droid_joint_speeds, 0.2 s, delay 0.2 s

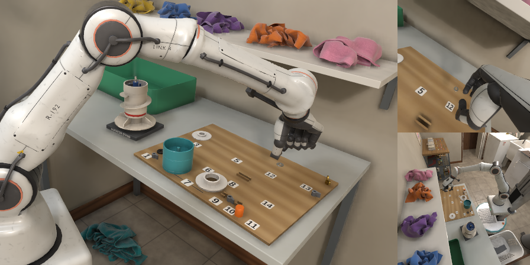R joints 20 30 82 26 54 -72, 753 -113 87, 1 13 -99, 95 30 5, 7, tips 25 46 154, 25 87 157, 9 62 105, -14 58 93, -31 56 84. Torso joints 373. Base. Camera 19 -666 572, 54 71 -44, 82 -57 8

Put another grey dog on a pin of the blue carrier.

[0.29, 0.33, -0.34, 0.06, 0.08, 0.01, 0.95, 0.000, 0.000, 0.000, 0.000, 0.000, 0.000, 0.000, 0.000, 0.000, 0.000, 0.000, 0.000, 0.000, 0.000, 0.000, 0.000, 0.000, 0.000, 0.00]
